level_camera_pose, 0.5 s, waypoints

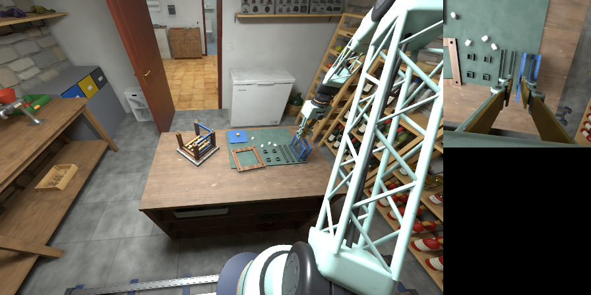R 543 673 746, -1 100 0, 99 1 11, 21. Base. Head -5 47. Camera 1707, 0 73 69, 100 0 0
R636668436499600500599501511021 B500500500 E500500

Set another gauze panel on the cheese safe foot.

R638668436501600500600500509021
